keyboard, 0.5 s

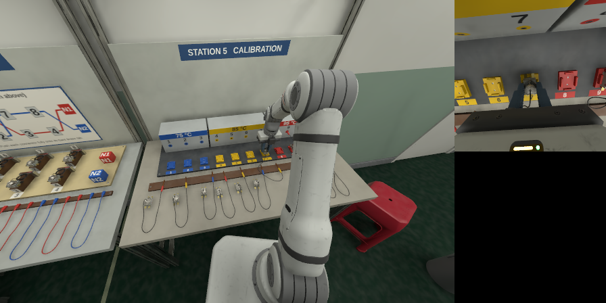R 210 593 584, 0 100 1, 98 0 18, 25. Base. Head 5 46. Camera 637, 0 72 69, 100 0 0

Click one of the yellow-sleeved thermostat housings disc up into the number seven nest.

> r3 z11
